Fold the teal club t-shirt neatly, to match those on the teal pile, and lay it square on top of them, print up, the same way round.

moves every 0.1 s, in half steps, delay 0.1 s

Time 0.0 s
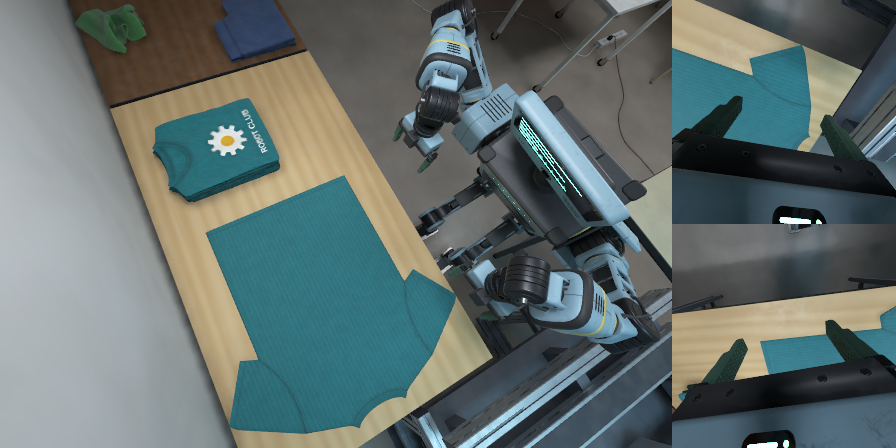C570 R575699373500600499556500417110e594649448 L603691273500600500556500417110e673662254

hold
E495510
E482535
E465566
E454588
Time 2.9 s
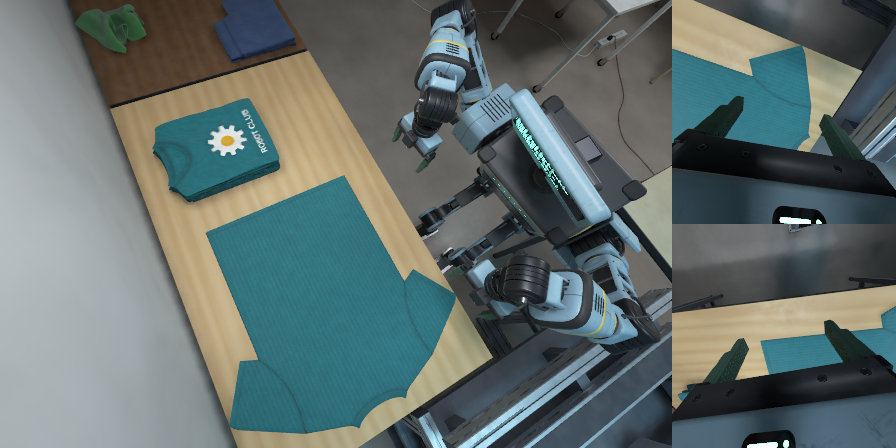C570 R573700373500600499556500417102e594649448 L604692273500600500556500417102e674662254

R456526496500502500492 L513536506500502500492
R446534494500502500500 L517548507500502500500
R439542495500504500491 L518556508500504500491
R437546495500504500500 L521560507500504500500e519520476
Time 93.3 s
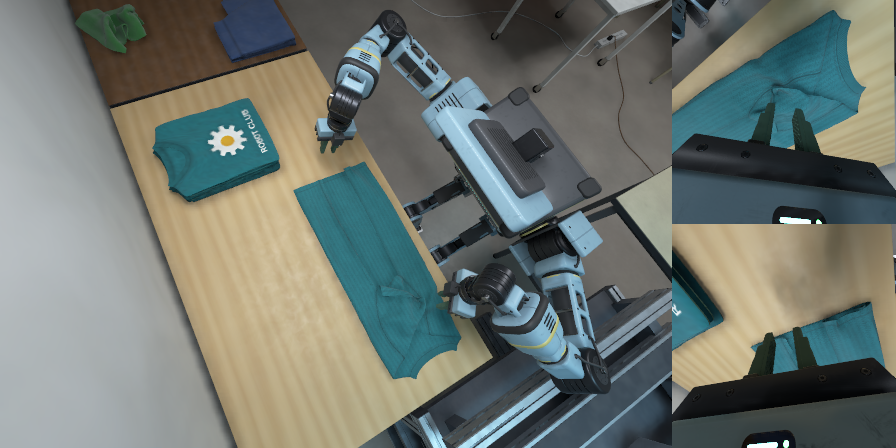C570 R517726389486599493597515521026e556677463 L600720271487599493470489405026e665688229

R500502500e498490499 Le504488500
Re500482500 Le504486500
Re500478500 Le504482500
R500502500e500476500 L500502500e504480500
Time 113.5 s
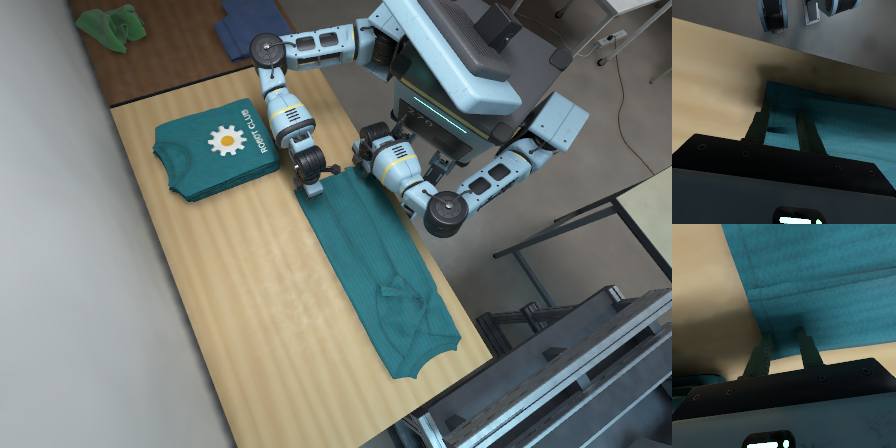C570 R503750360500600501547501412035e472678428 L550750385500600500546500411036e589681320

R501506498 L502506496
R502506496500500500495 L503506495498500499496
R503508495 L504506493
R503508495500500500496 L504506493499500497495
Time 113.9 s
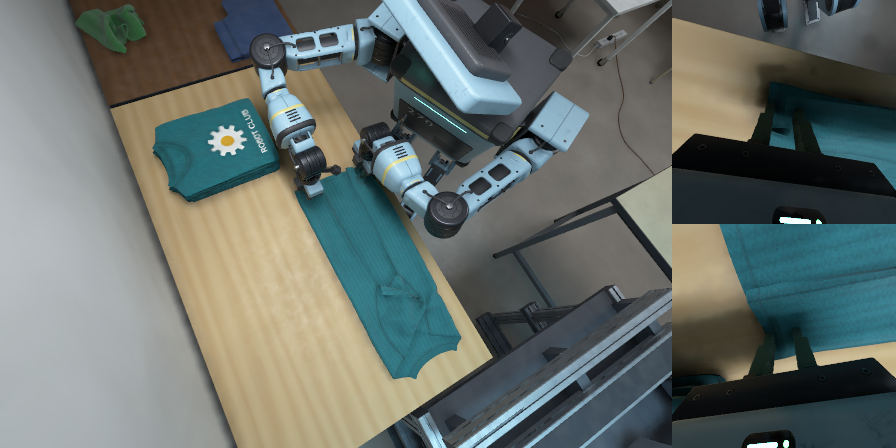C570 R504750360499600501547501412025e472678428 L550750384499600500546500411026e590681319

R503506495 L505506491
R503506495500500500495 L505506491500500500495
R503508495 L505506491
R503508495498500499495 L504506493498498499495
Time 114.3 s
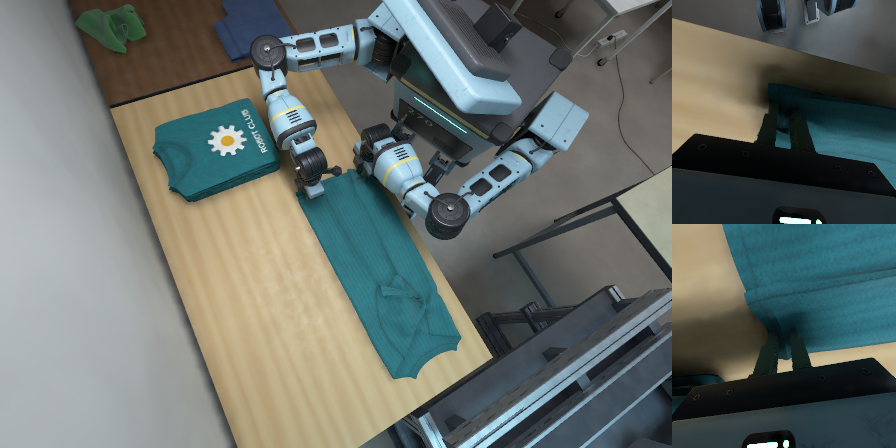C570 R504750359499600501547501412017e472678426 L551750383499600500546501411017e590681318

R503506495 L504506493
R503506495500500500494 L502506492499500497494
R504508493500500500494 L503506490501500498494
R503508495 L504506493500500500500
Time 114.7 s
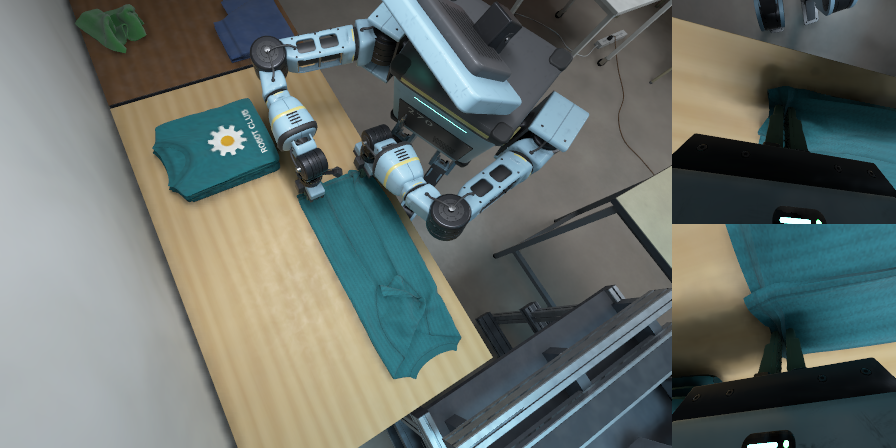C570 R505750358499600500547501412008e473678426 L551750382500600500546500411004e591681318

R502506496 L503506495498500499495
hold
hold
hold
R500508500
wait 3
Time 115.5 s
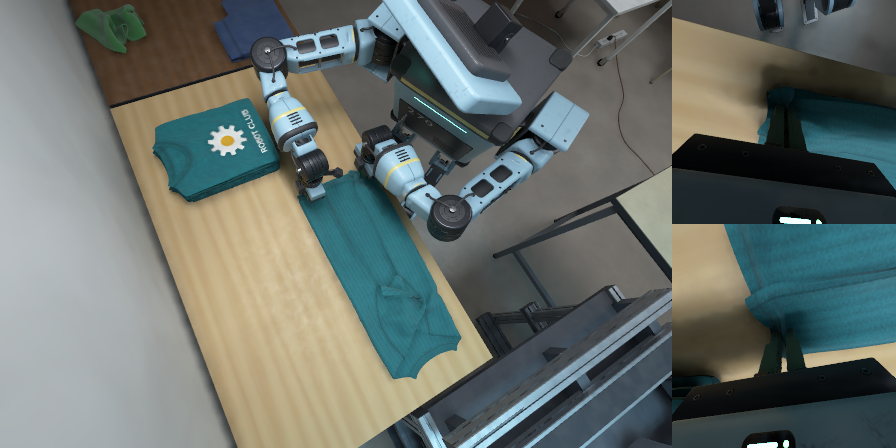C570 R505750357499600500547500412008e473678425 L551750382500600500546500411003e591680317

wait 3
R501500498 L502500496
R502492496501500498500 L503492495
R501482494 L504482493
R501472494 L503472495
R503470495 L503470495
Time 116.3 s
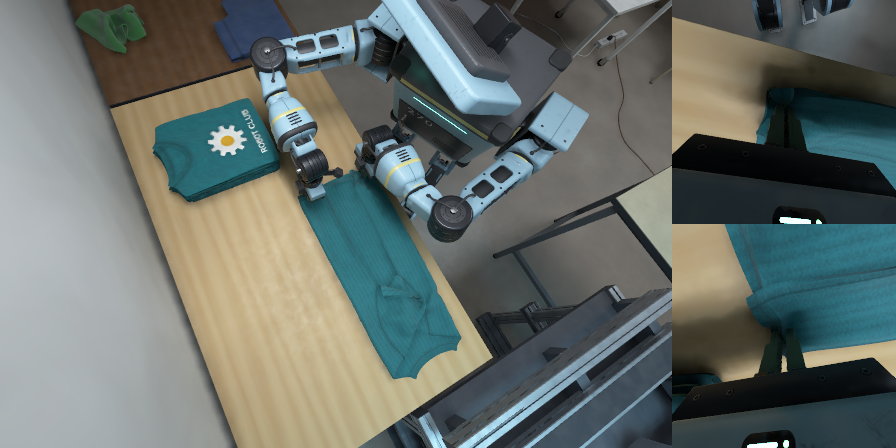C570 R505748356500600501547501412008e473677425 L552748381500600500547500412003e592679316

R503472495 L502472496
R502476496 L500476496501500498500
R502480496 L500482496
R501490498 L501490498
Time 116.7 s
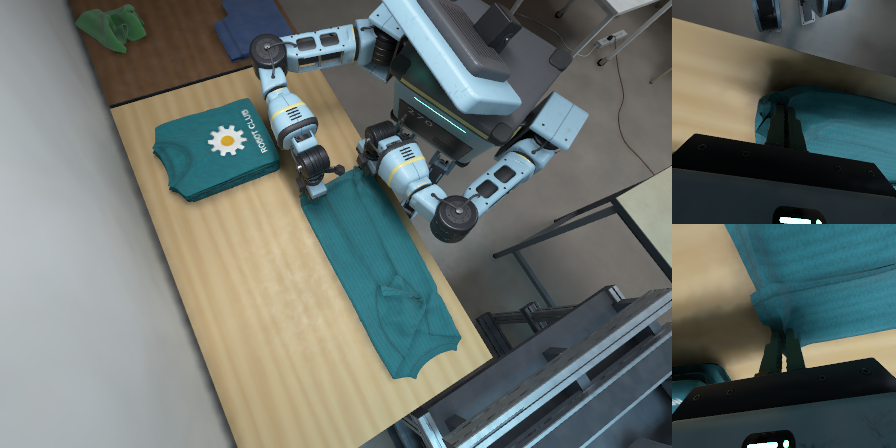C570 R506742356500600500547500412007e473675424 L552742380500600500546500411003e593676315

R500498500501500498500
hold
R500500500
hold
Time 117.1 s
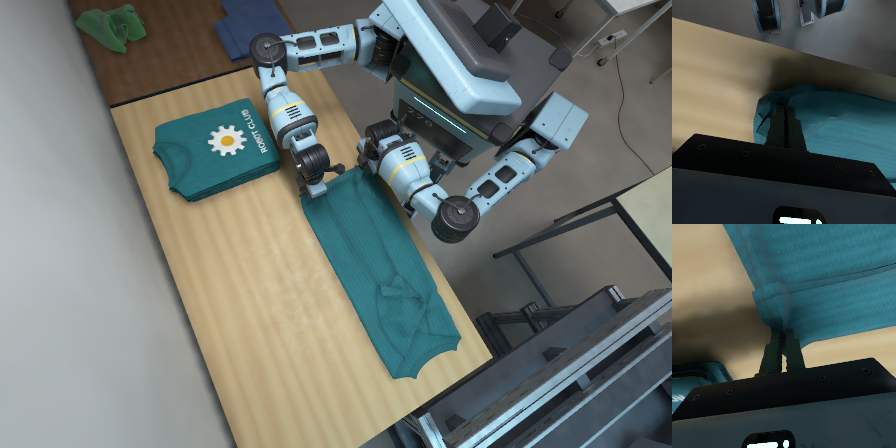C570 R506741355501600500547500412007e473675424 L552741380501600500547500411003e593676315

hold
hold
L500500500
hold
hold
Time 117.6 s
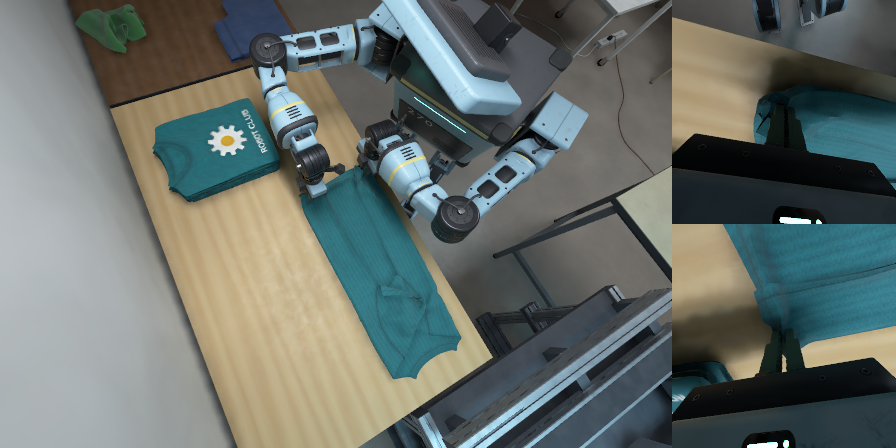C570 R506741355501600501547500412007e473674424 L552741380501600500547500411003e593676315

hold
R498506504 L498506504
R496512507 L496512507
R497516510499500502500 L494518511499498502500
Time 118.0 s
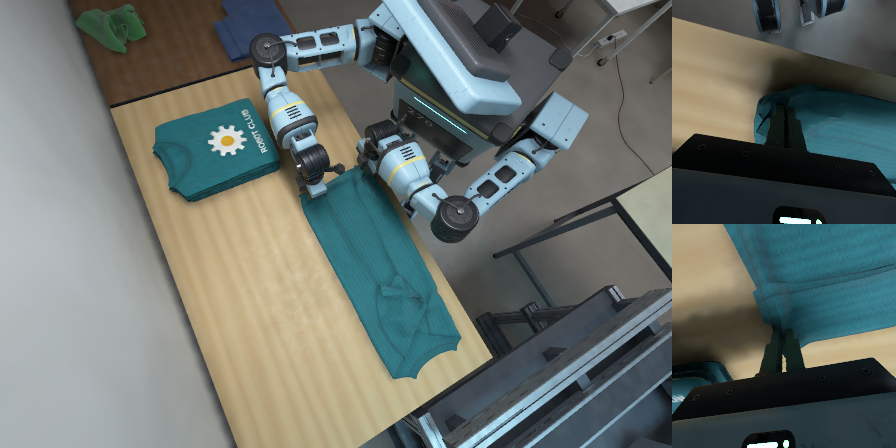C570 R506742356501600501547500412007e473675424 L552742380501600500547500411003e593676315

R497520510 L494522511
R497522505 L496526507
R499522502 L499528502
R500520500 L500524500
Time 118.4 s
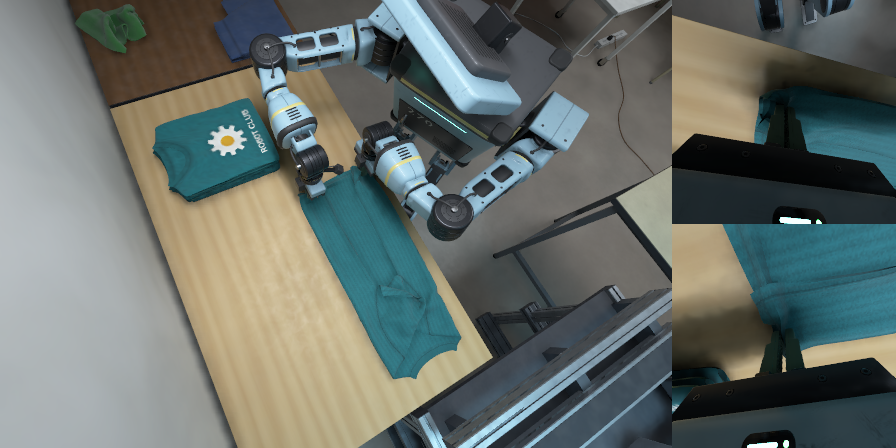C570 R505746357500600500547500412006e472677426 L551747382500600500547500412003e591679317

R500516500 L500516500500500500511
L498510504
R500502500 L496504507500500500517
L495500509
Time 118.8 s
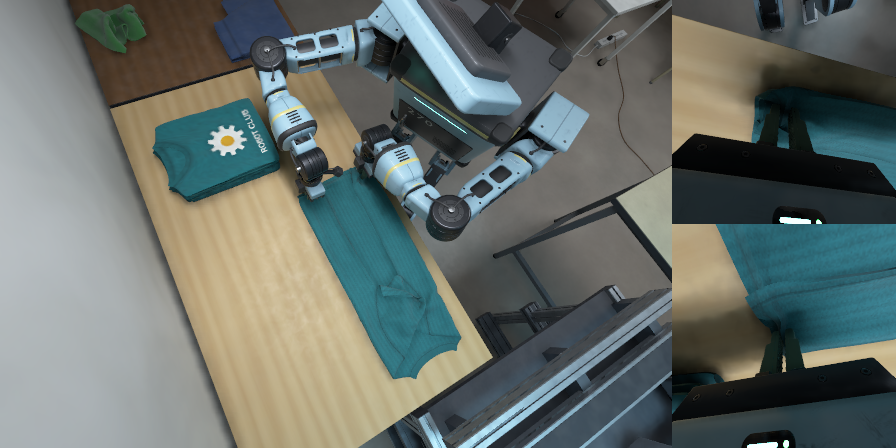C570 R505749357500600500547500412006e473678426 L551750382500600500547500412021e591681318

L495500509500500500508
L495500509e494496506
L495500509500500500506e494496506
L496500507e494496506
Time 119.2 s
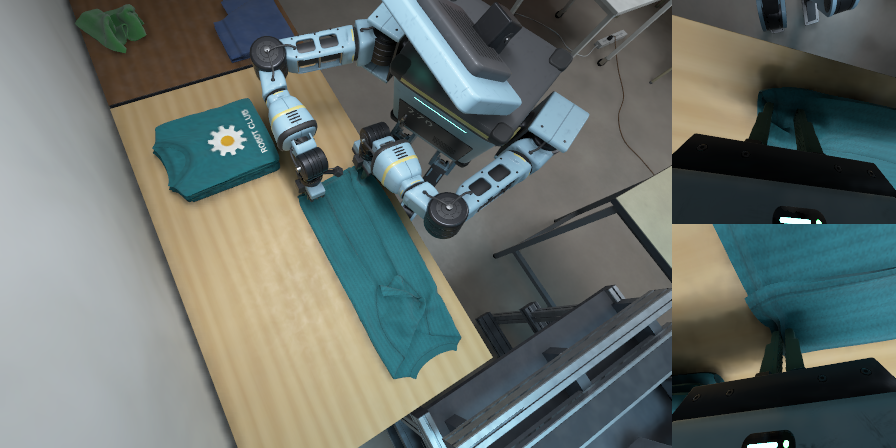C570 R505748357500600500547500412006e473678426 L550750384500600500547500412036e590681319

L496502507
hold
L499500502
L500492500
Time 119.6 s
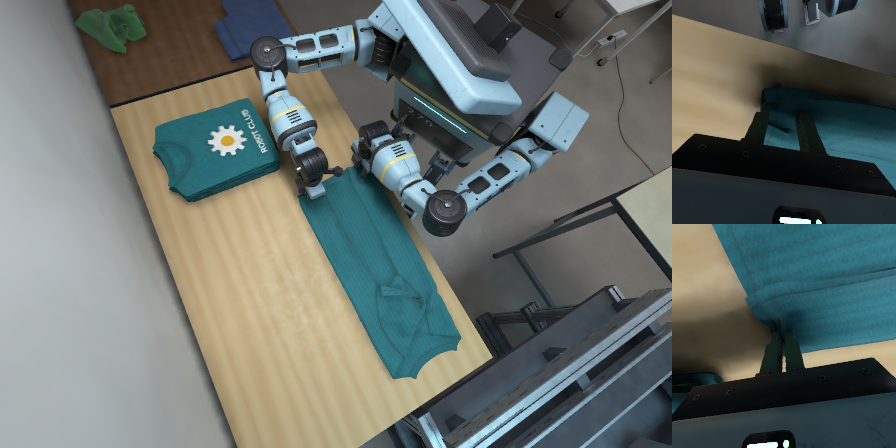C570 R505749357500600500547500412006e473678426 L549750385500600499547500412036e589681321

L500486500500500500506
L501478498
L503474495
L502482496
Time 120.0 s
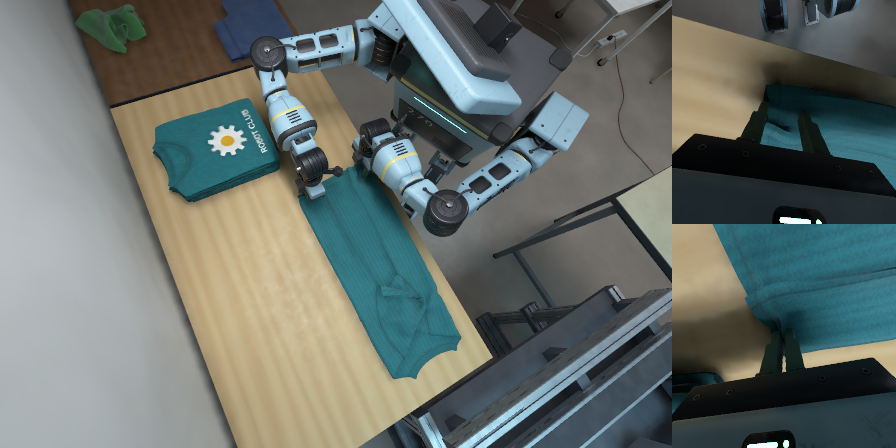C570 R505749357500600500547500412006e473678426 L550746385500600500547500412042e589679320

L501494498
hold
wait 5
L504500502
L505502503502500501500
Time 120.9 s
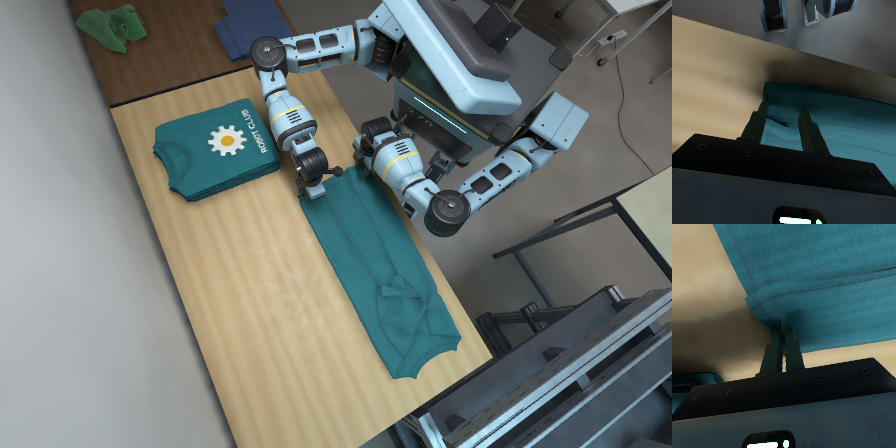C570 R505749357500600500547500412006e473678426 L550745385500600499547500412042e589678319

L508502502
L511502501
L511502501502502501500
L510504503
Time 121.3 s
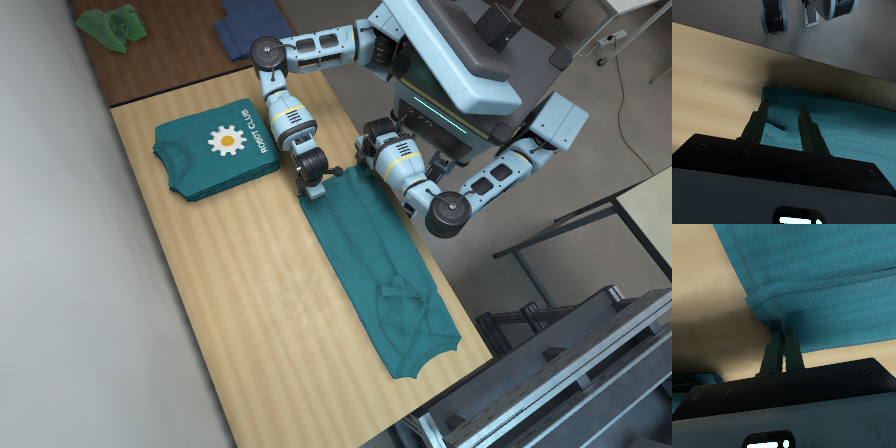C570 R505748357500600500547500412006e473678426 L552745385499600500547501412042e590678319

L510506503
L507506504502500501500
L505508503
L504510502
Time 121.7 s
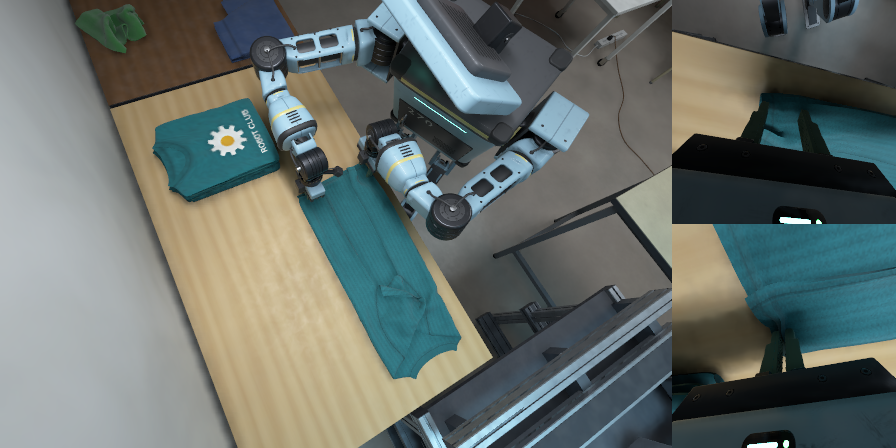C570 R505749357500600500547500412006e473678426 L554746386499600502547502412042e591679318

L500510500
L500510500
L500512500
L500512500
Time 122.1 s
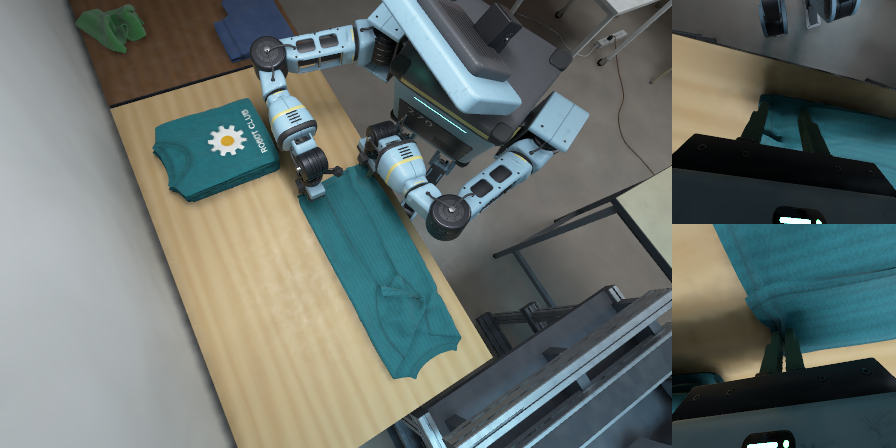C570 R505749357500600500547500412006e473678426 L554748386499600502547502412042e591681318

L500512500
L500512500
L500512500
L500498500
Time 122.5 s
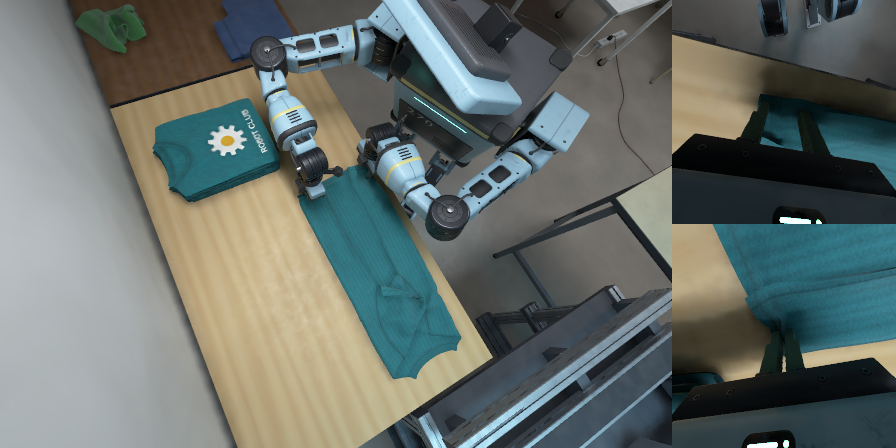C570 R505748357500600500547500412006e473678426 L554750386499600502547502412042e591682318

hold
L500502500
hold
hold
hold
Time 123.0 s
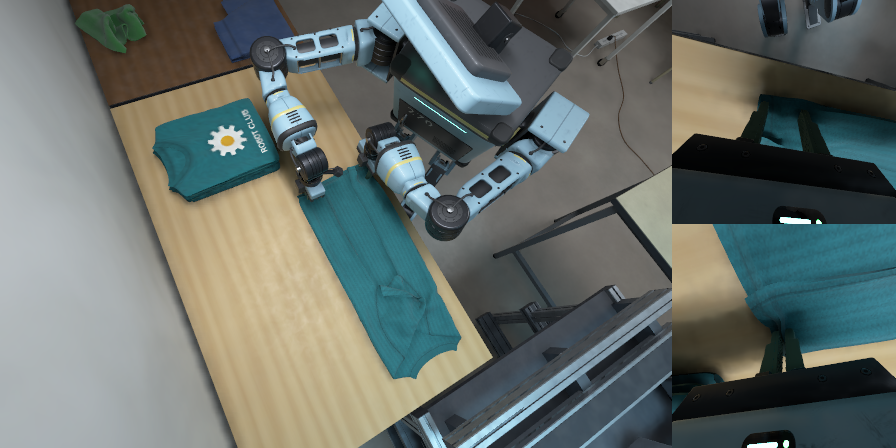C570 R505748357500600500547500412006e473678426 L554750386499600502547502412042e591682318

hold
L500504500
hold
L500506500
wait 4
L501506498501500498494
L502506496
L503506495500500500490
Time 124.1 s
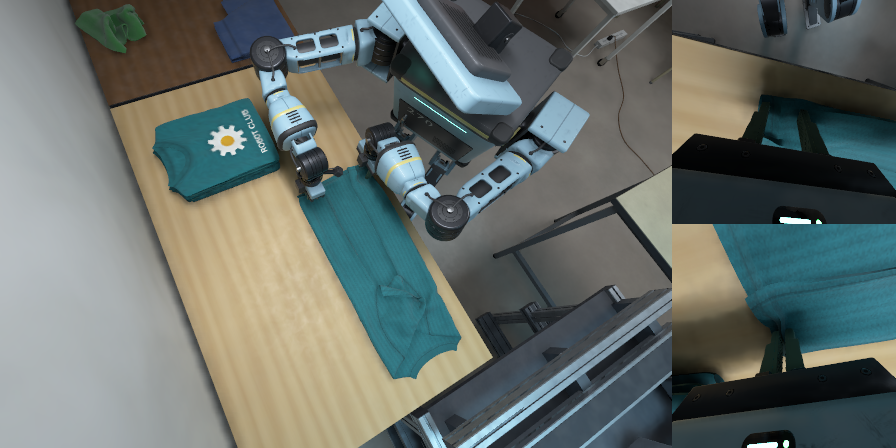C570 R505749357500600500547500412006e473678426 L554750386499600502547502412036e591682318

L503506495500500500495
L503506495500500500497
L504508493
L504506493500500500494
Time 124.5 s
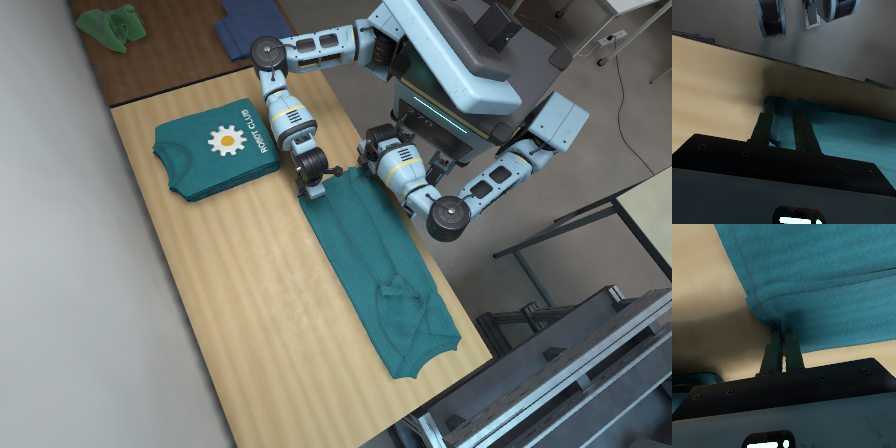C570 R505748357500600500547500412006e473678426 L554750385499600502546502411027e592682317

L504506493
L504508493500500500496
L504506493
L504506493500500500494
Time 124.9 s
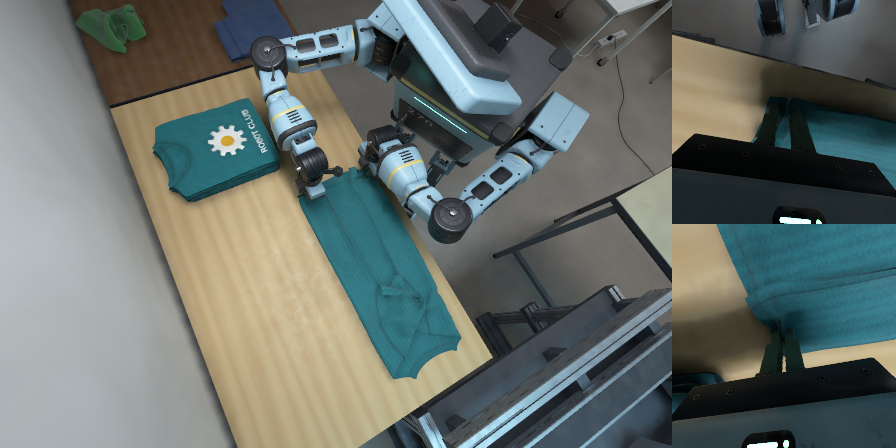C570 R505748357500600500547500412006e473678426 L555750384499600502547503412018e593682316

L504508493
L504508493501500498494
L505506491501500498494
hold
